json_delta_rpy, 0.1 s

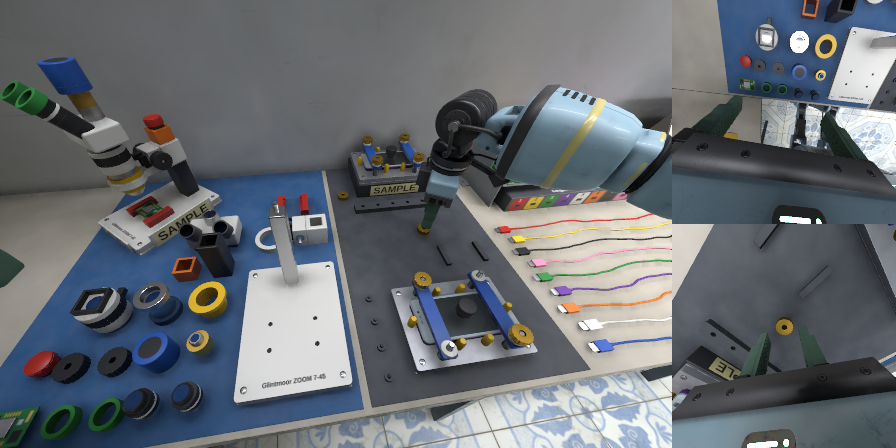R 610 -212 45, 0 1 -100, -91 41 0, 40. L 335 300 264, 1 1 -100, 0 -100 -1, 110. Base. Camera 223 -2 413, 71 -2 -71, -3 -100 0

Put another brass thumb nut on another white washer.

{"right": {"position": {"x": 0.1, "y": 0.9, "z": -4.2}}}
